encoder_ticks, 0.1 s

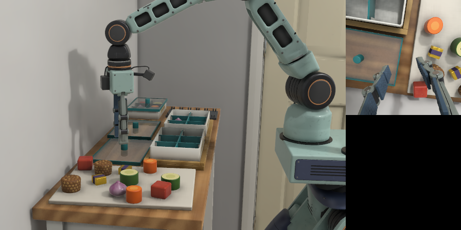R joints -18 31 -12 87 7 62 -17, 560 85 98, -1 0 -100, -35 94 0, 59. Torso joints 326. Base. Camera 333 1314 459, 6 -97 -24, -100 -7 1
1849,2405,1913,3043,2127,2757,1860,59,326,0,0,2048

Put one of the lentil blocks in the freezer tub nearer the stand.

1815,2456,1932,2961,2122,2786,1886,59,326,0,0,2048
